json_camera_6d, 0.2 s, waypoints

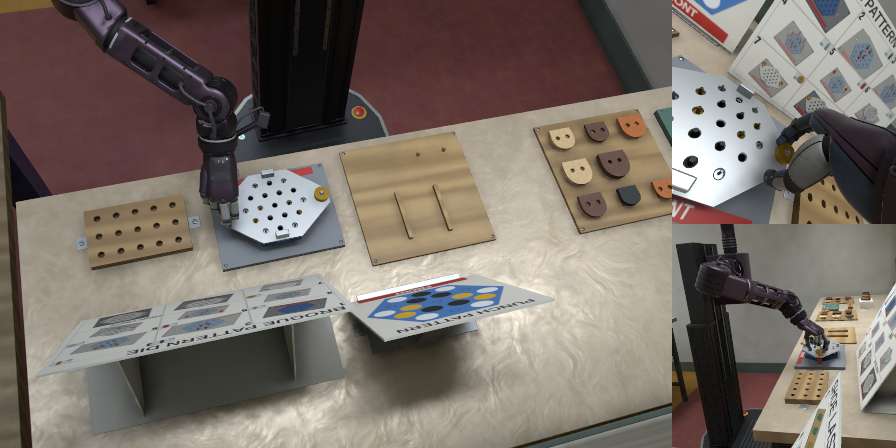R -189 -38 1151, -9 42 90, 8 91 -42, 36, tips 14 17 104, 20 63 105, 7 70 106, -8 33 55, -18 32 50. Base. Camera 1908, 9 -42 -90
{"arm": {"position": [-0.189, -0.038, 1.151], "rotation": [0.993, -0.033, 0.111, 0.077, 0.906, -0.416], "gripper": 0.036, "thumb": [0.014, 0.017, 0.104], "index": [0.020, 0.063, 0.105], "middle": [0.007, 0.070, 0.106], "ring": [-0.008, 0.033, 0.055], "little": [-0.018, 0.032, 0.050]}, "base": [0.000, 0.000, 0.000]}

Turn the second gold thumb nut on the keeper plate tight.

{"arm": {"position": [-0.219, -0.032, 1.148], "rotation": [0.994, -0.026, 0.109, 0.068, 0.909, -0.412], "gripper": 0.032, "thumb": [0.013, 0.017, 0.105], "index": [0.020, 0.062, 0.105], "middle": [0.005, 0.061, 0.104], "ring": [-0.008, 0.033, 0.055], "little": [-0.018, 0.032, 0.050]}, "base": [0.000, 0.000, 0.000]}
